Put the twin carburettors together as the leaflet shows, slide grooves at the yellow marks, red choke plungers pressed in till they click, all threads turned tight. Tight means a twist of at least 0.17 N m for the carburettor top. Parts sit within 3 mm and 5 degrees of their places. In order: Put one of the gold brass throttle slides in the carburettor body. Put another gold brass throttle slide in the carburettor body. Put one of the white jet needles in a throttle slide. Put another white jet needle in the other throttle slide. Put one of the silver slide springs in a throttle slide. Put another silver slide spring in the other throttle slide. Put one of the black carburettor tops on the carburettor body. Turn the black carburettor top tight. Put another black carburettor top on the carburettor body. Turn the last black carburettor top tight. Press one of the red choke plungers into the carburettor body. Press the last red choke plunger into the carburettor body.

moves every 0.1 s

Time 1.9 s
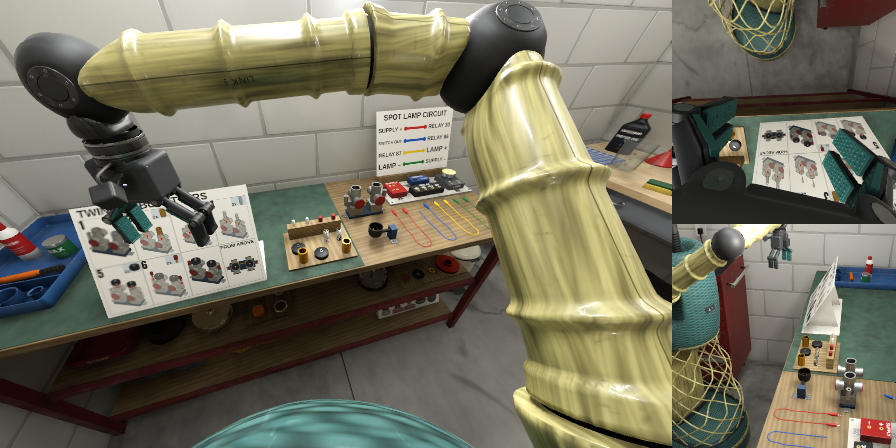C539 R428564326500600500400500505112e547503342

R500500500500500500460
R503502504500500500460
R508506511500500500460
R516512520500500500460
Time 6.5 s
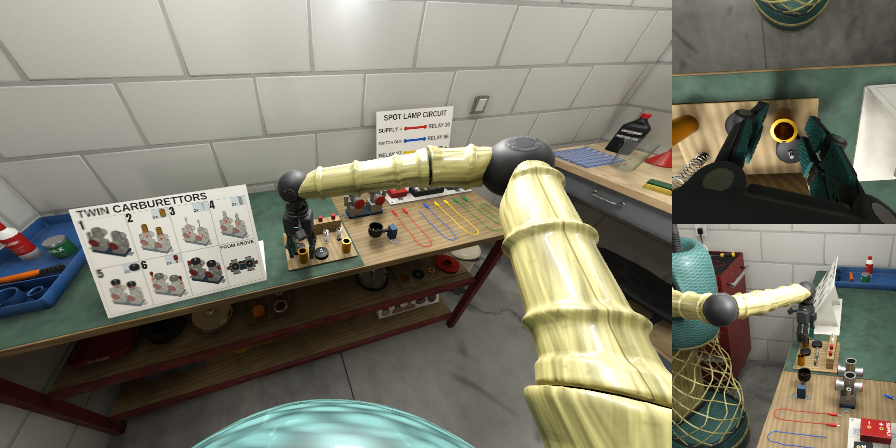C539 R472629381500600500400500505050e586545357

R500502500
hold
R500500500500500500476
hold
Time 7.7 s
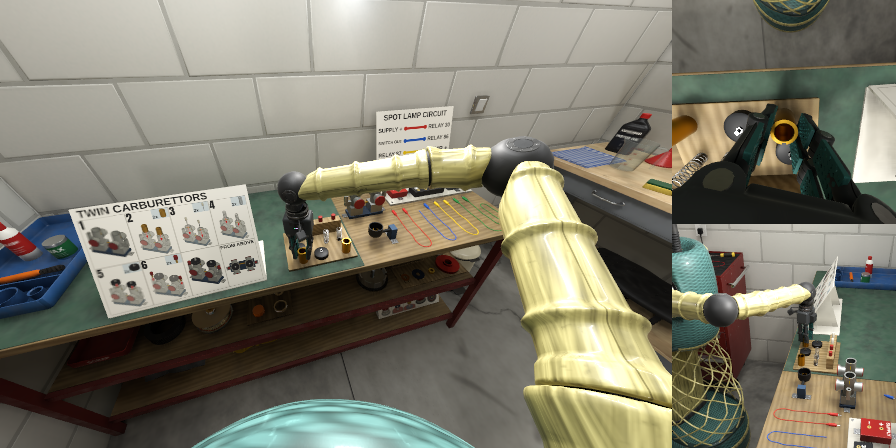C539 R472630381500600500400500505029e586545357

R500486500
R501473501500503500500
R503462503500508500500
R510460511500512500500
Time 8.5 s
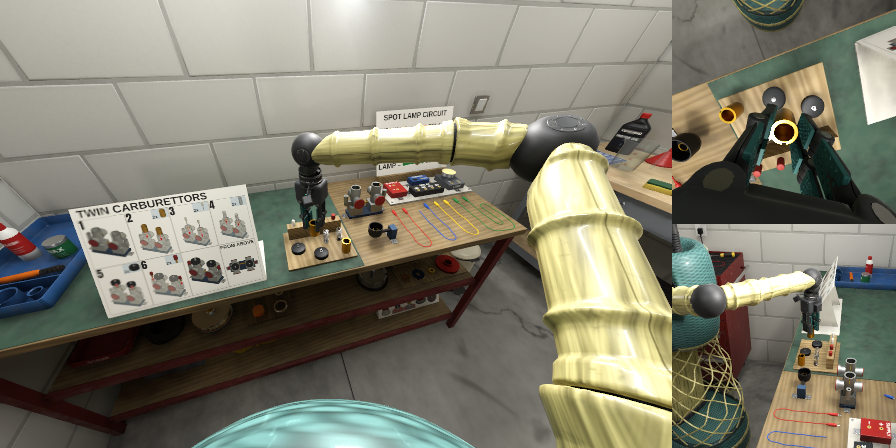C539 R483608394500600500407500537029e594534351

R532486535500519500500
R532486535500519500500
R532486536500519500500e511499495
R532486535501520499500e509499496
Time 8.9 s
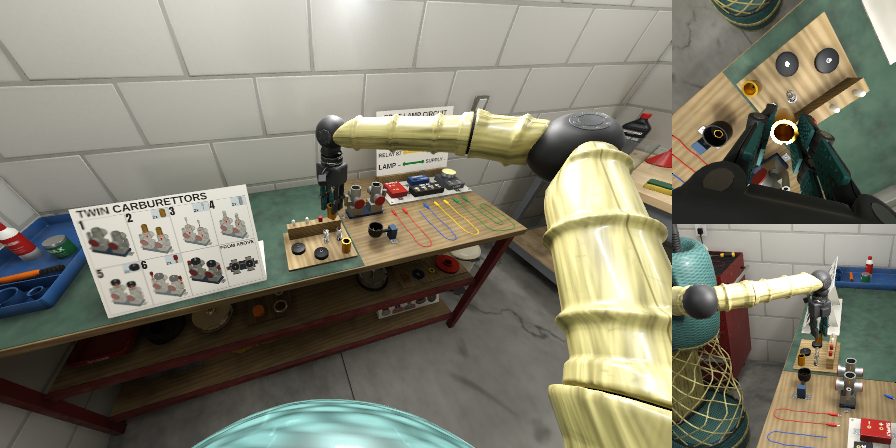C539 R497602410499600499422500562029e600533349

R532487535501520499500
R531486535501519500500
R532486535500519500500
R532485535500519500500
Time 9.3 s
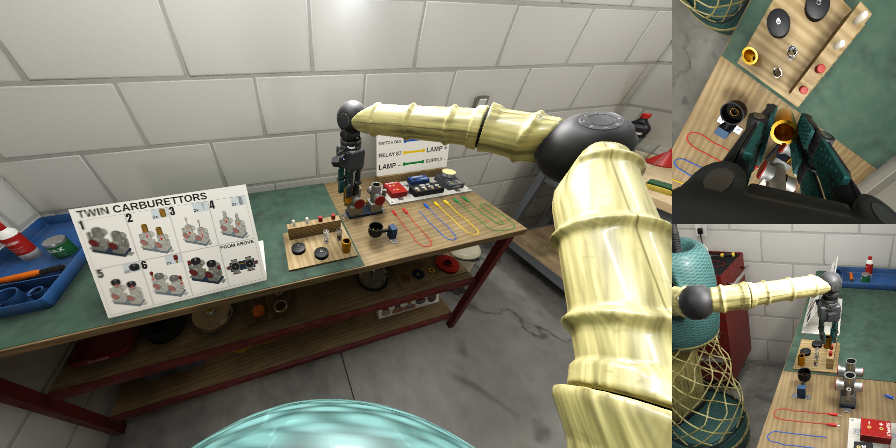C539 R511597425500600499443500582029e602532347

R532486535501520500500
R532486535501520499500
R532486535500519499500
R531486535501519500500
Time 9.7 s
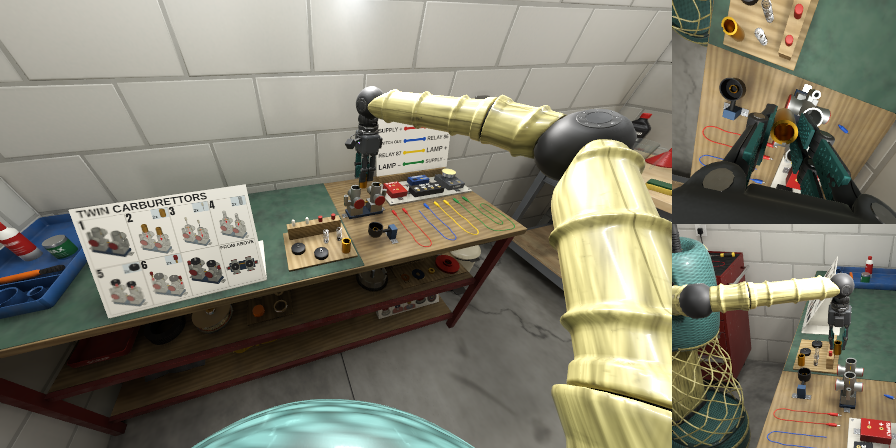C539 R525591441500600499470501596029e601532348

R531487535501519500500
R529490532501518499500
R524497528501515499500
R517504520500509499500
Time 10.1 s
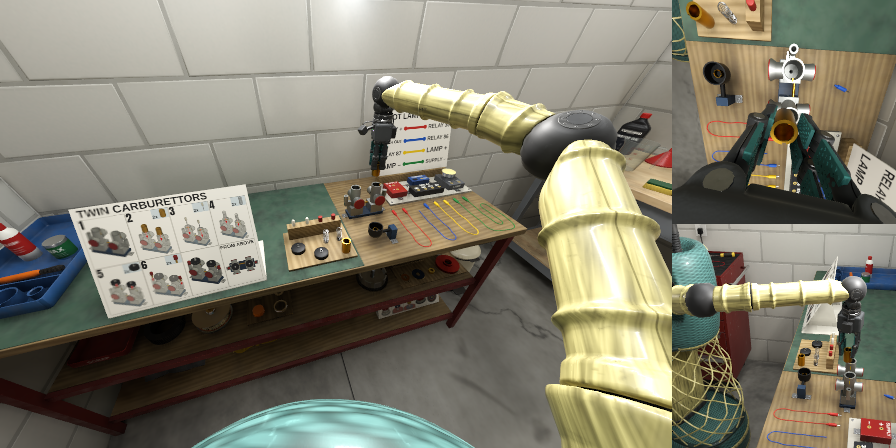C539 R538587455500600500497500600029e596533350

R508510510
R502511503501501500500
R499508500
R499504499
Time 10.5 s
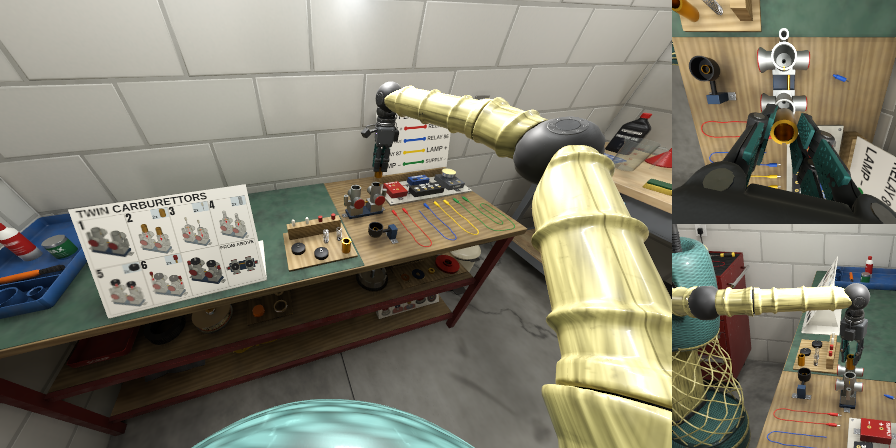C539 R540591458500600500500500600029e596535351

R499502500
hold
hold
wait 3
R499499499
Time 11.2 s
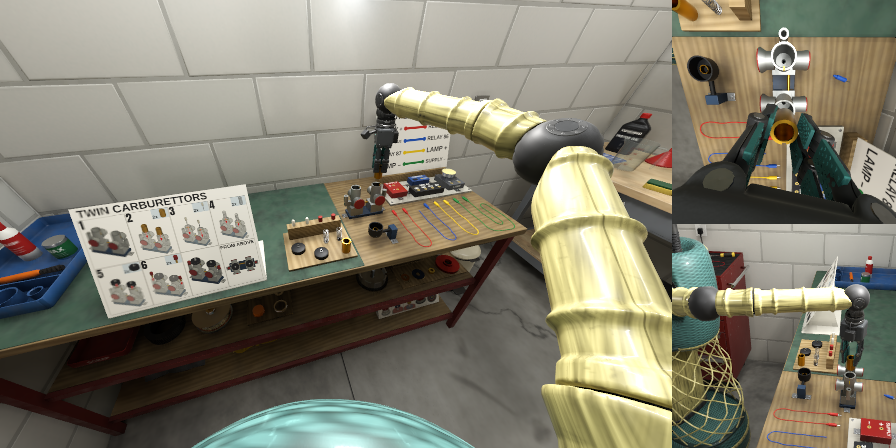C539 R540592458500600500500500600029e596536351

hold
hold
hold
R498513500500501500500
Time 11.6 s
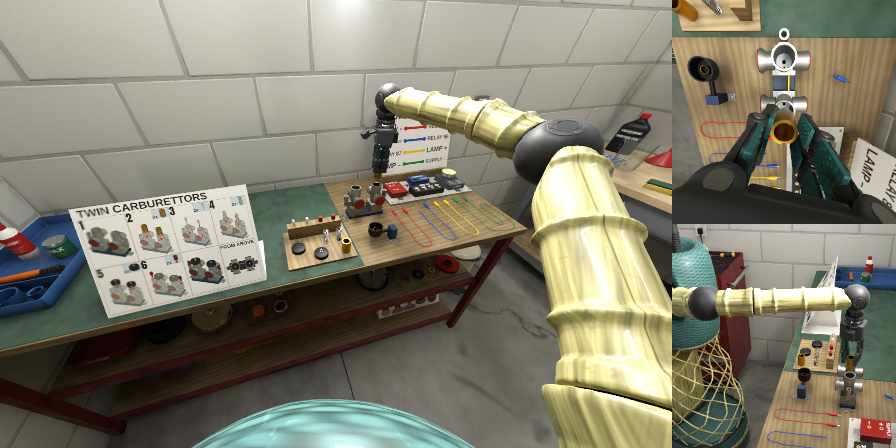C539 R540592458500600500500500600029e596536351

R497525499500502500500
R498523500500502499500
R500512500
R499507499
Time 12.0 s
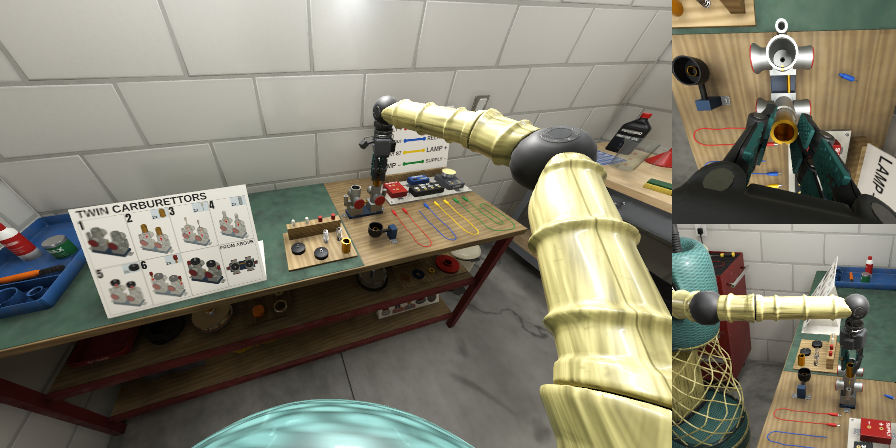C539 R540601458500600500503500600029e596539352

R499508499
R499511499
R499513499
R499510499
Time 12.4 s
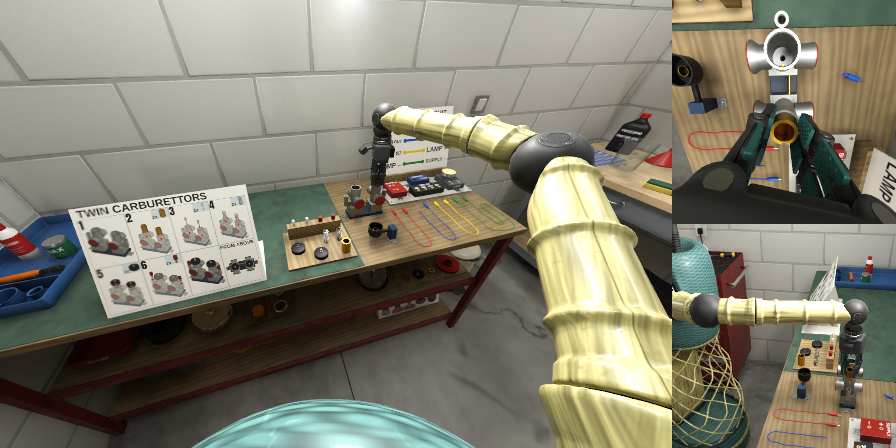C539 R540606458501600500503500600029e597541352

R499505500
hold
R499500499
hold
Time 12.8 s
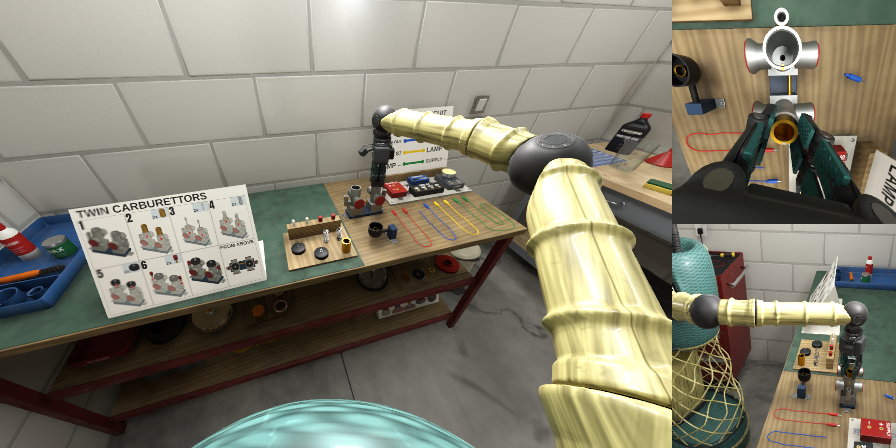C539 R540607458501600500503500600029e597542352

hold
R499499499500500501512
hold
hold
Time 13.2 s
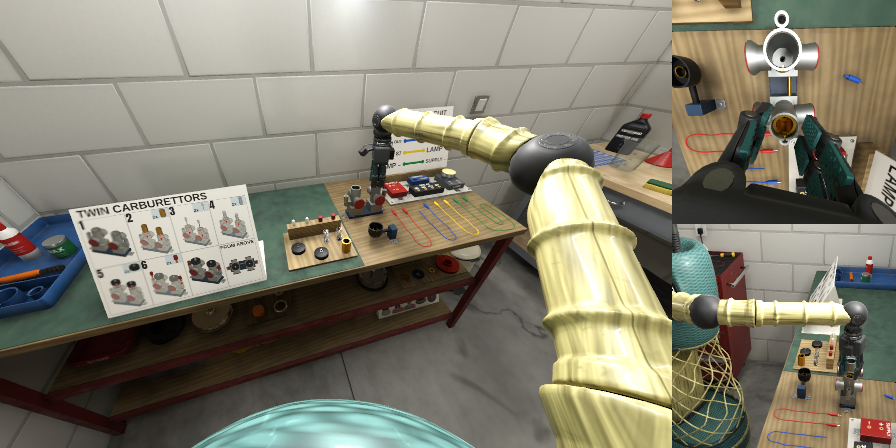C539 R539607458500600501503499600042e598542352

R500500500
hold
hold
hold
R499490499
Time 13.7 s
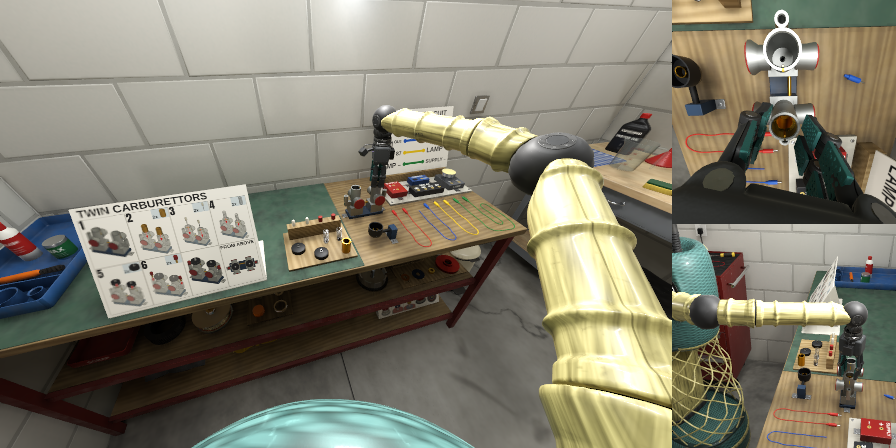C539 R540607458500600500503500600042e598542352

R498481496500500500508
R492479484500498500500
R485485471500496499500
R481497461500495499500
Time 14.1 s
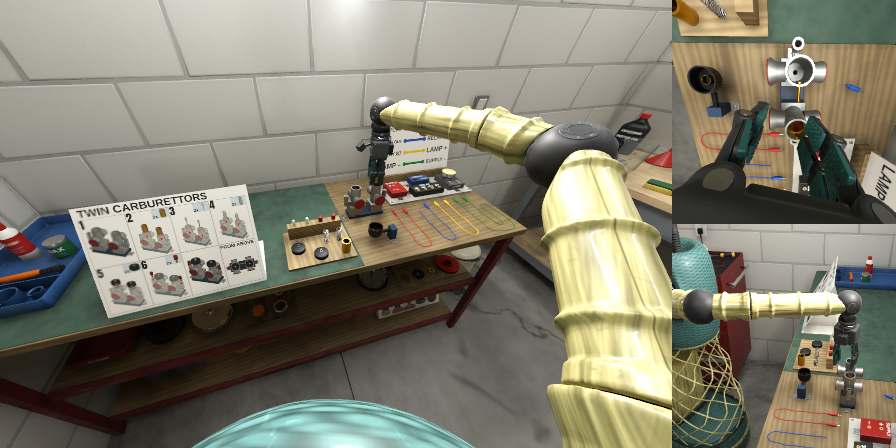C539 R535600449500600501499499600050e601537350

R477508455499494500500
R477513453499494501500
R476514453499493500500
R476513453499493500500
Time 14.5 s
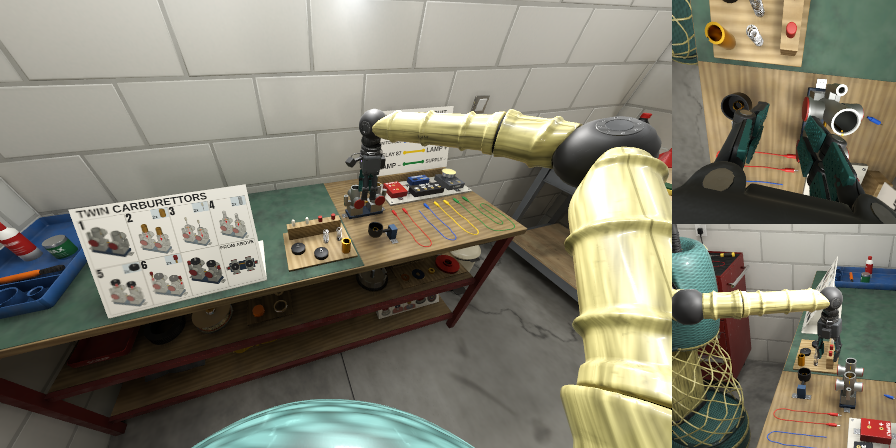C539 R525605429501600501489499599050e609534345

R476513452499494500500
R476514452499494501500
R476515452499493501500
R476515453499493500500
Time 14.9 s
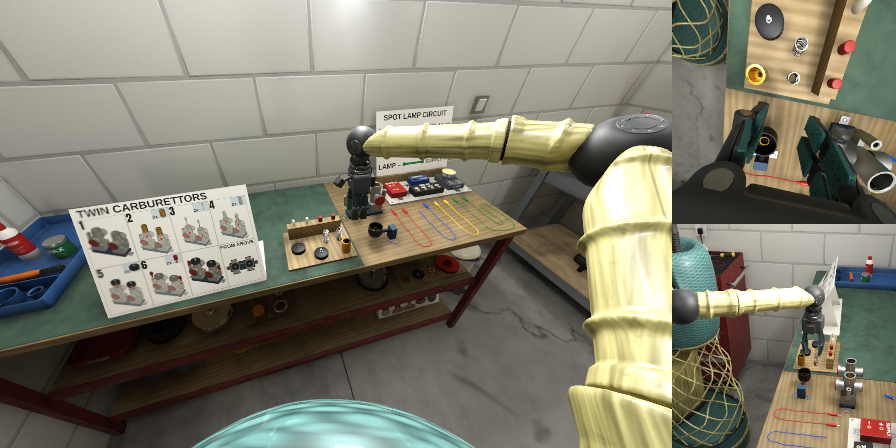C539 R515611408500600501479499598050e613532342

R477515455499494500500
R481517463499494500500
R487519473499495500500
R493519486
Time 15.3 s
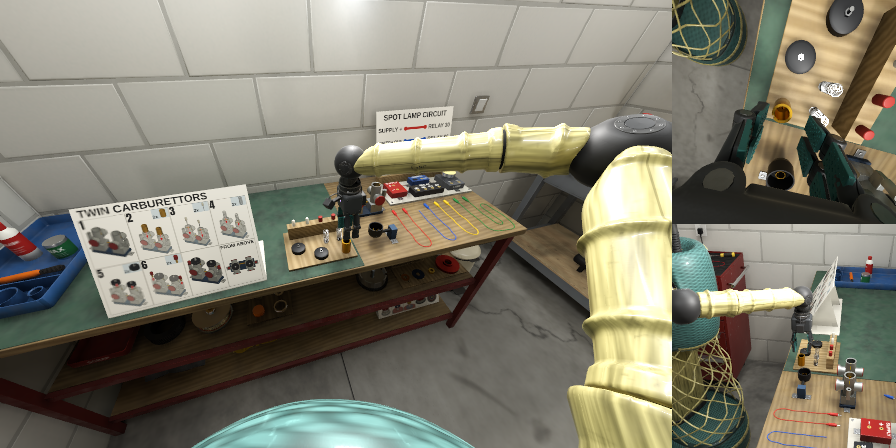C539 R508619394501600500471500596050e613532342

R497515495
R499511498
R499507499
R499504500
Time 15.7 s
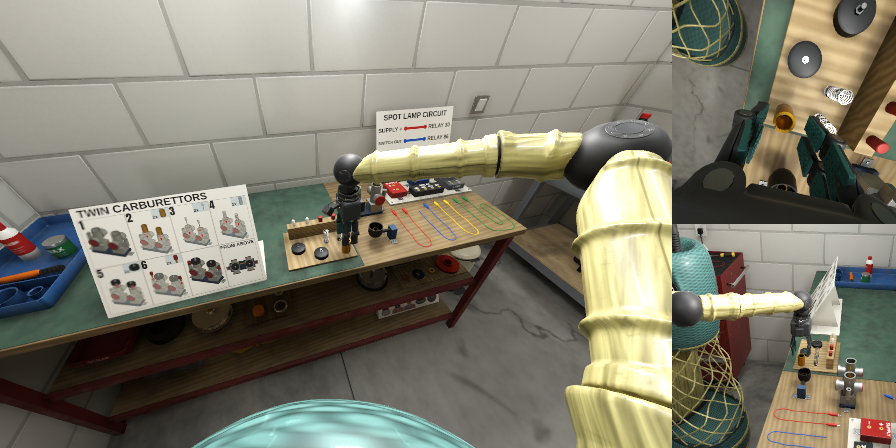C539 R508623393500600500471500596050e613535343

hold
hold
R500500500
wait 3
R500503500500503500500
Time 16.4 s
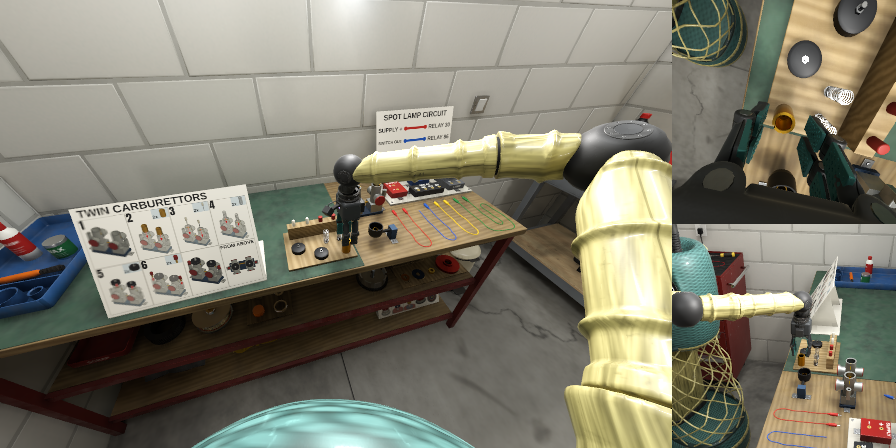C539 R508623393500600500472500596050e613535344

R500507499500506500500
R500511499500505500500
R499512500
R499510500
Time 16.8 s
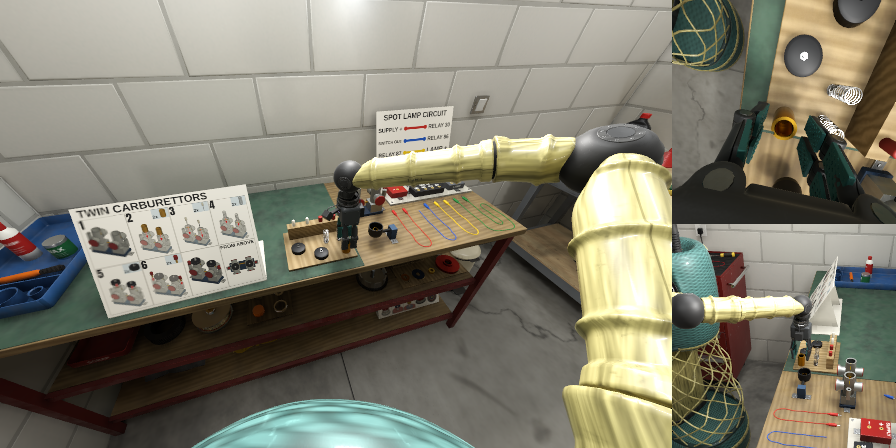C539 R508628393500600500477500597050e612536344

R499507500
hold
R500502500
R500501500500500500476
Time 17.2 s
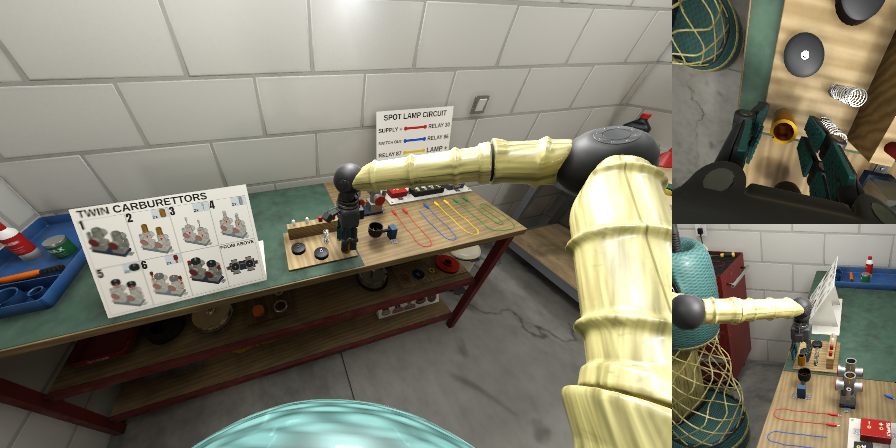C539 R508630393500600500477500597049e612537345

hold
hold
hold
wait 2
R500490499e503499498
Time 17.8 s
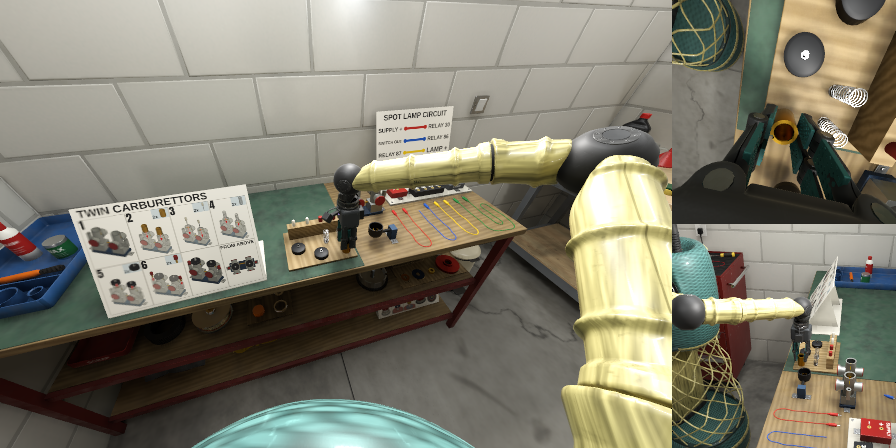C539 R508630393500600500477500597029e612537345

R500479501500499500500
R501467506500495500500
R502460512500490500500
R504462524500485500500
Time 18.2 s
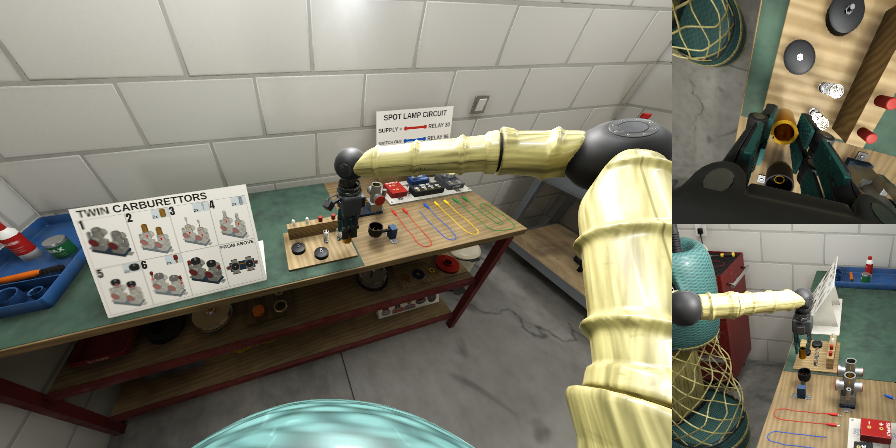C539 R508617396500600500470500595029e613533343

R506468535500482500500
R508474541500480500500
R508477543501480500500
R508479544501480500500
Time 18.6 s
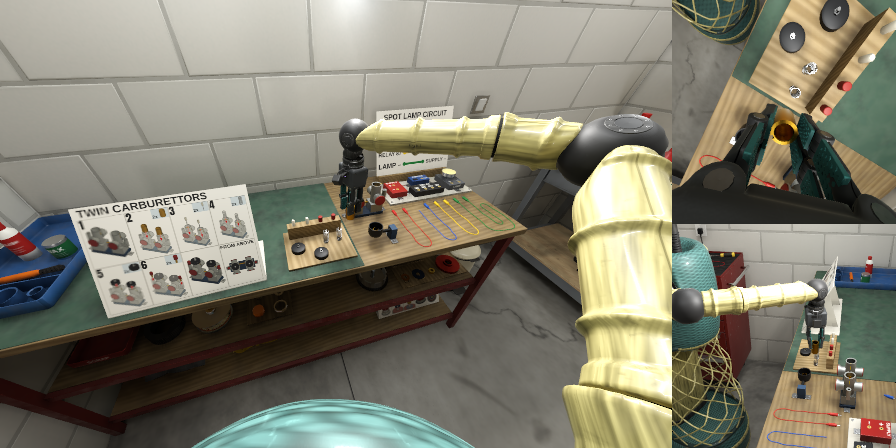C539 R511605412500600499444501583029e609533344

R507479545501480500500
R507479544501480499500
R508479544501480499500
R508479544501480500500
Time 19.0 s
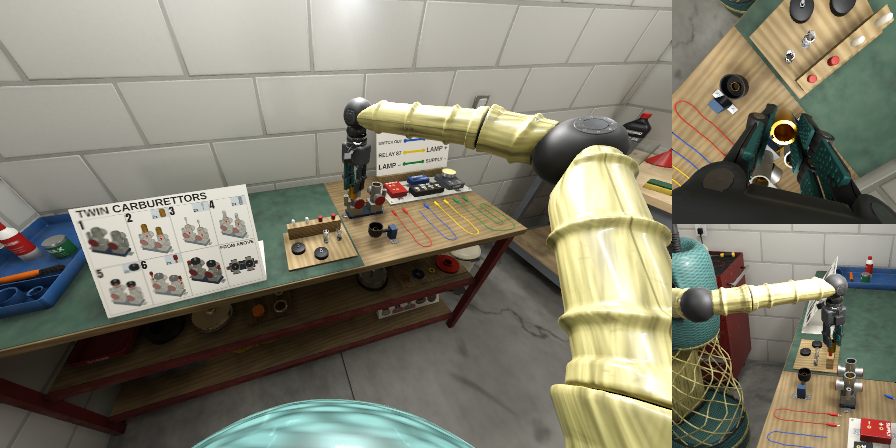C539 R515596432500600499421501562029e601535349

R508481544502481500500
R507487539502483500500
R505494532501487499500
R503503520501493499500
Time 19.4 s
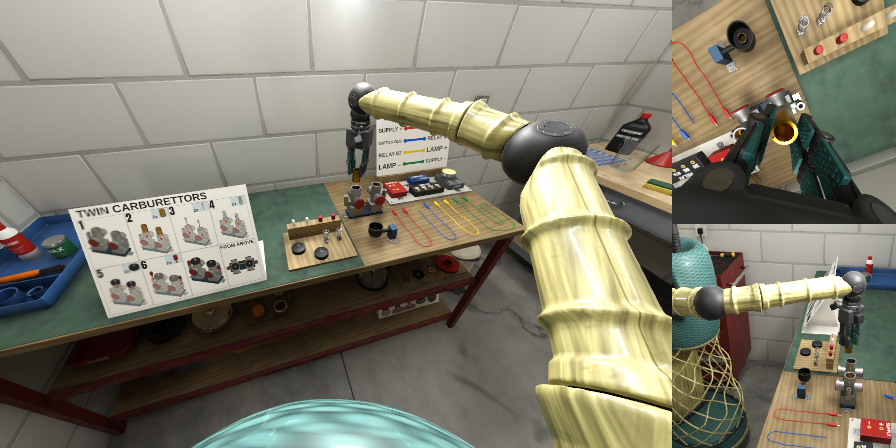C539 R518590449499600499408500540029e590537353

R501510509
R501510502
R500506500
R499503500
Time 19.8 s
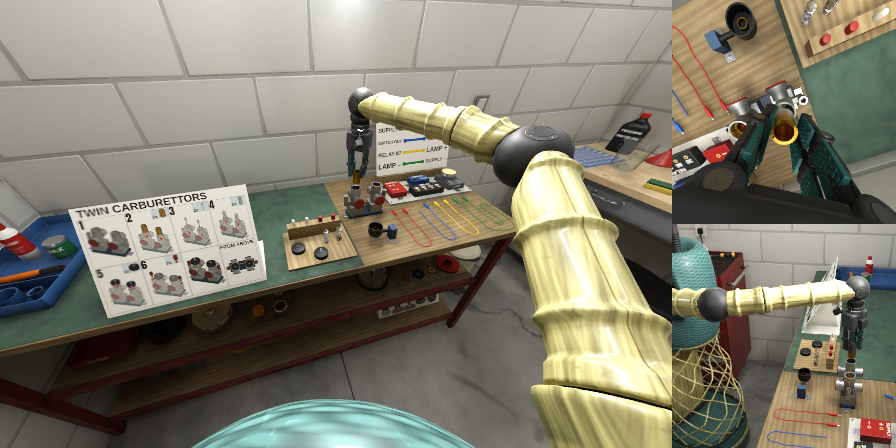C539 R518594452500600500408500538029e589539354

hold
hold
hold
R499507499500499500500
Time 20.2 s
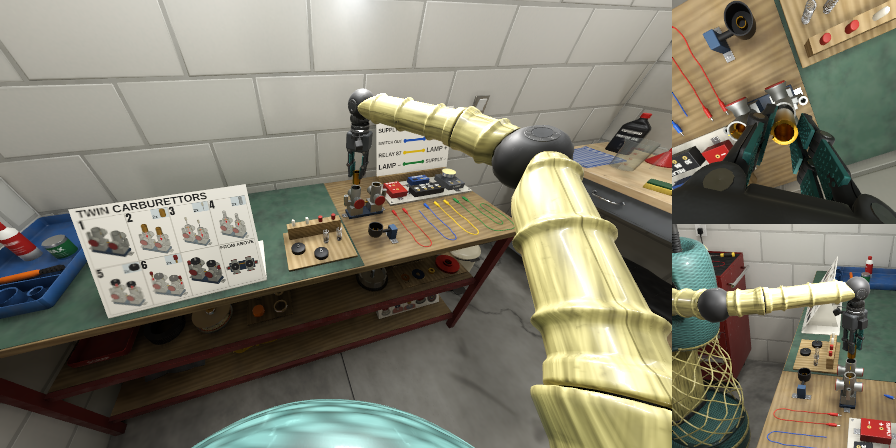C539 R518595452500600500408500538029e589540354

R499514499
R500514500500499500500
R500510500
R500508499
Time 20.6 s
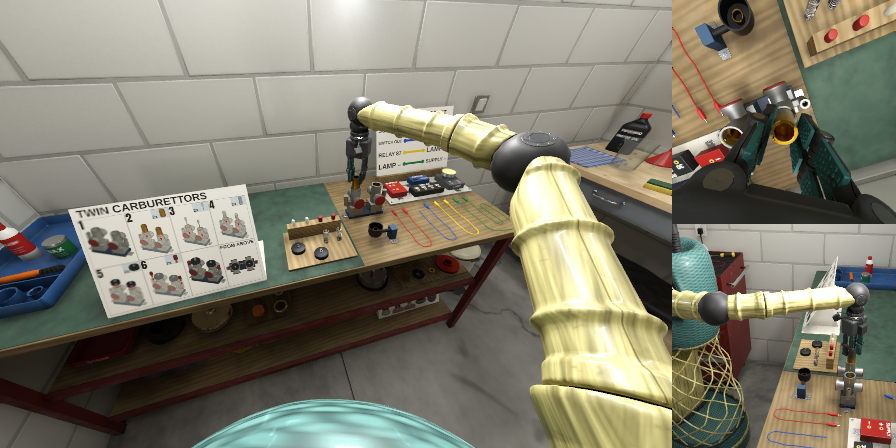C539 R518601451500600500407500537029e590542355

R500508499
R500511500
R500514500
R500512500
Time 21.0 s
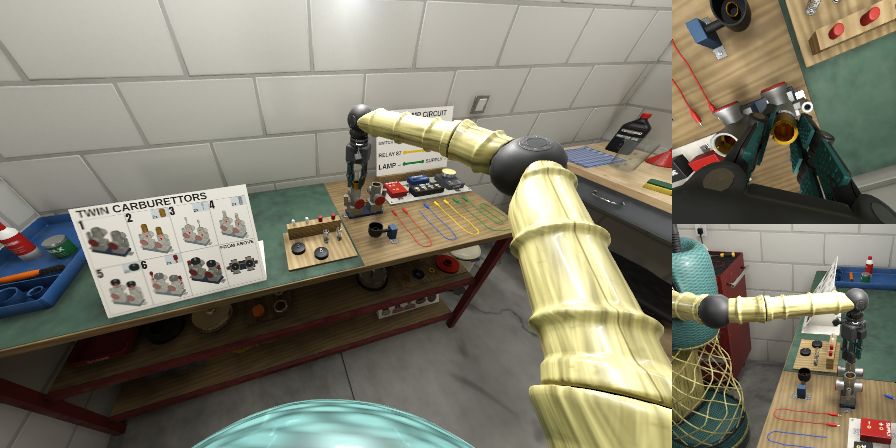C539 R518606451500600500407500537029e590544355

R500506500
hold
R499500499
hold
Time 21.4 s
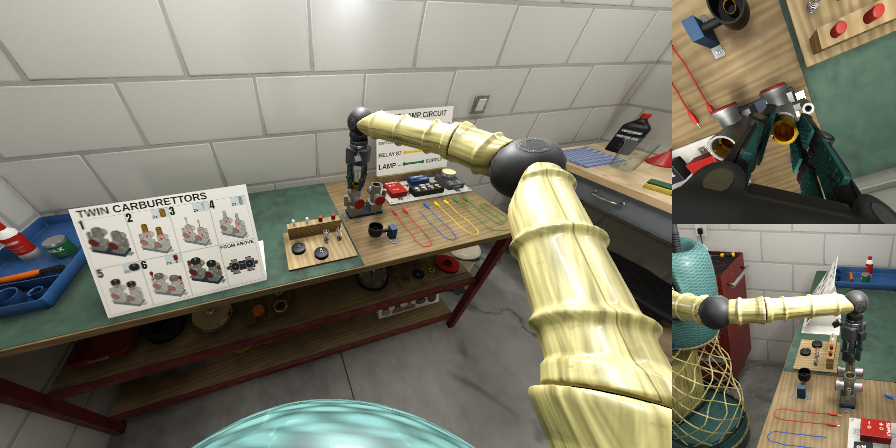C539 R518607451500600500407500537029e590545355

hold
R500499500500500500512
hold
hold
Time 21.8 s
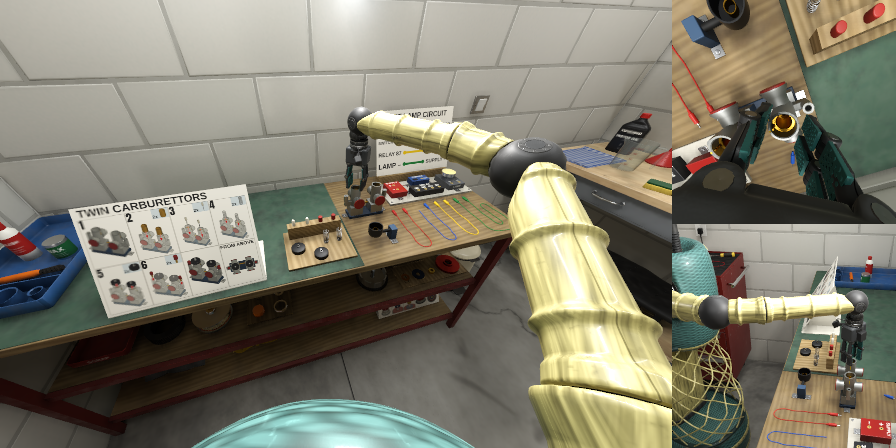C539 R518607452500600500407500537042e590545356

hold
hold
hold
R499490499
R497481497500501500486
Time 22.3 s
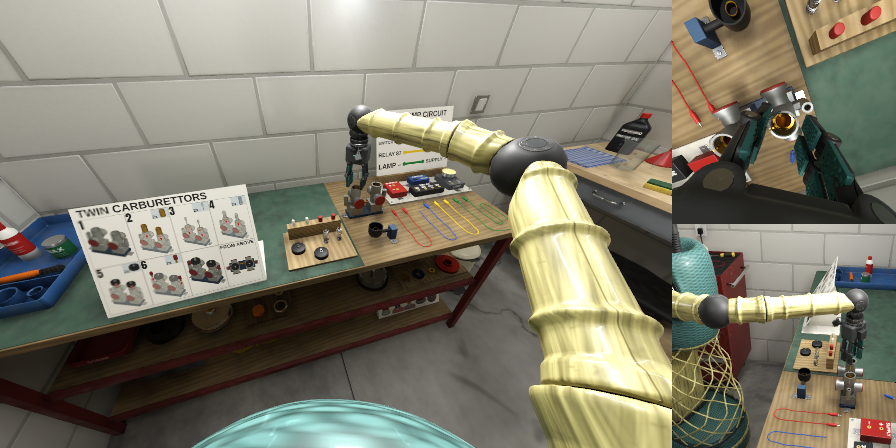C539 R518605451500600500407500537042e590545355

R487478488500509500500
R476483479500518500500
R473492476500526500500
R474501477499532500500
